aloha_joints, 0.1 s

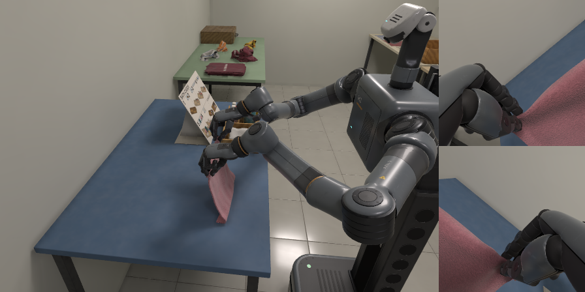R joints 39 40 -42 118 14 -80 58, 616 -84 224, 28 3 -96, 96 6 28, 0, tips 18 38 124, 24 56 126, 6 51 124, -14 42 56. L joints 55 69 -64 124 25 -62 77, 616 137 223, 30 -3 -96, -95 8 -30, 0, tips 15 -38 124, 24 -54 126, 6 -54 126, -14 -43 56. Torso joints 659. Base. Camera 500 901 789, 10 -85 -52, -99 -11 -1
[0.958, 1.205, -1.115, 2.157, 0.443, -1.086, 1.350, 0.00, 0.015, -0.038, 0.124, 0.024, -0.054, 0.126, 0.006, -0.054, 0.126, -0.014, -0.043, 0.056, 0.674, 0.693, -0.736, 2.054, 0.240, -1.403, 1.014, 0.00, 0.018, 0.038, 0.124, 0.024, 0.056, 0.126, 0.006, 0.051, 0.124, -0.014, 0.042, 0.056, 0.659, 0.000, 0.000, 0.000]

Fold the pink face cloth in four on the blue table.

[0.957, 1.124, -1.140, 2.020, 0.427, -1.029, 1.316, 0.00, 0.020, -0.069, 0.111, 0.023, -0.036, 0.118, 0.006, -0.039, 0.117, -0.013, -0.043, 0.056, 0.694, 0.663, -0.762, 1.922, 0.240, -1.309, 0.998, 0.00, 0.020, 0.069, 0.110, 0.023, 0.036, 0.118, 0.006, 0.040, 0.117, -0.013, 0.042, 0.057, 0.660, 0.000, 0.000, 0.000]
